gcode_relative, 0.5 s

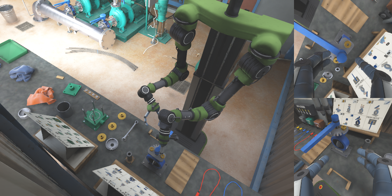R 449 -139 1046, 65 50 -57, 60 -80 -1, 69, tips 0 -44 145, 12 43 146, -12 43 147. L 580 15 1103, 7 1 -100, 85 51 6, 61, tips 0 39 146, 12 -38 147, -12 -38 147. Base. Camera 1039 209 2207, -51 -35 -79, -61 79 3

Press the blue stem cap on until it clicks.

T1 G91 G1 X-0.6 Y0.7 Z0.3 A0.0 B0.0 C0.0 S69.7
T2 G91 G1 X-54.2 Y71.4 Z-2.8 A4.1 B-16.8 C-7.3 S70.6
